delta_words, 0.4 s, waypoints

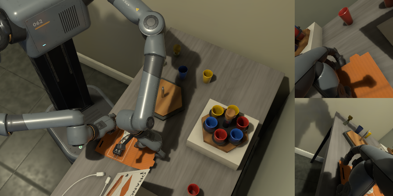R -190 1290 627, 8 99 13, 73 -15 67, 30, tips 17 14 108, 27 77 109, 6 44 75, -13 41 67. L -16 1276 525, -14 99 6, -95 -15 27, 31, tips 17 -15 108, 27 -80 109, 6 -44 75, -13 -41 67. Camera 1307, -2 86 52, 100 2 0

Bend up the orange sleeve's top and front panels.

R right 12 up 16 near 6 ccw 1 close 2t493503499i500500500m500500500r500499499 L left 20 up 20 away 5 tipaway 0 close 7t499500500i499514497m500500500r500500500
